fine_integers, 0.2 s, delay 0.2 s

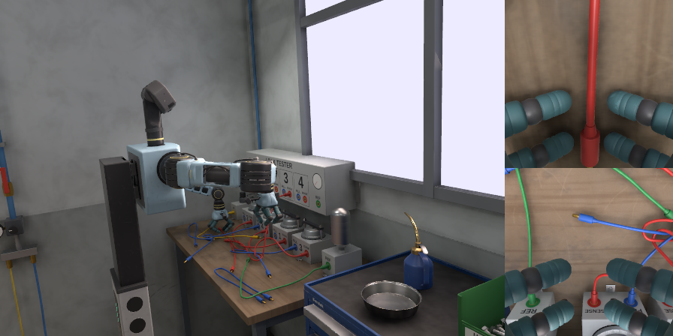R 398 -201 201, -1 0 -100, 0 100 0, 23, tips 18 -20 109, 19 20 109, -19 20 109, -19 -20 109. L 426 395 -7, 0 -2 -100, -100 8 0, 23, tips 19 20 109, 19 -20 109, -19 -19 109, -19 20 109. Base. Camera -250 -1458 674, 42 89 -17, 89 -44 -7
39817,-20068,20089,12,-31354,41,2321,1849,-1960,10929,1857,1982,10901,-1857,1958,10915,-1857,-1960,10886,42608,39494,-744,21257,-22965,164,2350,1861,2006,10910,1857,-1964,10907,-1857,-1940,10859,-1857,1967,10857,0,0,0

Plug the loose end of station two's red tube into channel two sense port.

39812,-20088,20070,11,-31343,34,2299,1848,-1955,10934,1857,2045,10924,-1857,1946,10918,-1857,-2009,10904,42484,39400,-1191,21247,-22950,168,1347,1862,1491,10892,1857,-1454,10894,-1857,-1544,10950,-1857,1554,10942,6,-4,-4
